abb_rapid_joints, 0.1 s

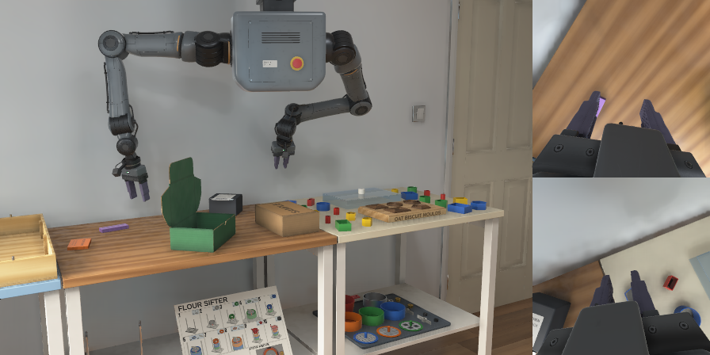R joints 48 31 -93 116 -58 -75 144, 371 -69 189, 56 4 -83, 11 -99 3, 30. L joints -46 102 -50 108 18 -3 50, 96 524 125, 17 -14 -97, -70 -71 -2, 64. Torso joints 687. Base. Camera -1943 304 515, 98 -13 -16, -13 -99 -2
T_ROB_R: MoveAbsJ [48.0,30.8,-93.1,115.6,-58.0,-75.3,144.4], vmax, fine, tool0;
T_ROB_R: g_MoveTo 30.3;
T_ROB_L: MoveAbsJ [-46.3,101.5,-50.4,108.1,18.1,-2.8,50.1], vmax, fine, tool0;
T_ROB_L: g_MoveTo 63.8;
Set_torso [687.1];
Set_base [0.0,0.0,0.0];

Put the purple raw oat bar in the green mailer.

T_ROB_R: MoveAbsJ [48.2,30.8,-93.4,115.5,-57.7,-75.3,144.4], vmax, fine, tool0;
T_ROB_L: MoveAbsJ [-46.4,99.4,-49.4,96.8,14.6,8.4,42.5], vmax, fine, tool0;
Set_base [-0.2,0.1,0.0];
